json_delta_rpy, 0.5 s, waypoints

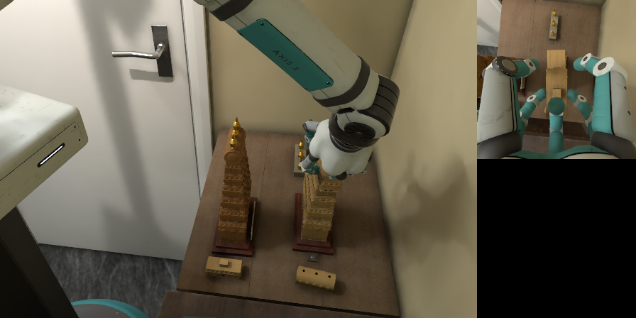R 548 415 229, -19 44 -88, 82 -42 -39, 53, tips 0 -57 147, 54 -18 146, 15 21 149, 12 -17 93, -24 -8 148. Base. Camera 623 -163 753, -31 67 -67, 91 42 0

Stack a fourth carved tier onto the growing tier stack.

{"arm": {"position": {"x": -10.7, "y": 23.3, "z": -2.4}, "rotation": {"roll": 1.7, "pitch": 0.4, "yaw": 1.0}, "grip": 0.24, "thumb": {"thumb_x": 0.0, "thumb_y": -0.2, "thumb_z": 0.4}, "index": {"index_x": 0.0, "index_y": -0.1, "index_z": -0.1}, "middle": {"middle_x": -12.1, "middle_y": -10.7, "middle_z": -7.1}, "ring": {"ring_x": -0.1, "ring_y": 0.1, "ring_z": 0.0}, "little": {"little_x": 13.7, "little_y": 8.8, "little_z": -7.1}}}
